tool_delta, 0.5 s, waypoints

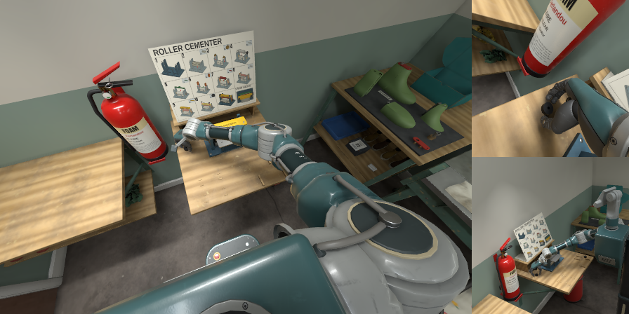R -257 673 456, 1 100 0, -82 0 58, 36, tips 15 21 124, 24 73 125, 6 73 125, -10 40 66, -22 39 60. Base. Head -19 59. Camera 690, 0 86 51, 100 0 0

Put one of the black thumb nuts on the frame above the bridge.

R500501499500500500491t500508500i500495500m500495500r500500499l500500500
